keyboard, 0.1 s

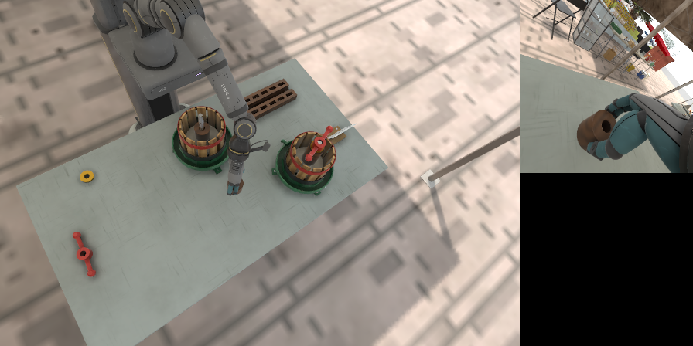R 37 897 333, -1 100 0, -24 0 -97, 43, tips 13 11 104, 20 67 105, 5 67 105. Base. Camera 1775, 12 92 38, 99 -13 0

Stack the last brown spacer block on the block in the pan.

> a9 r22 w12 e1 x15
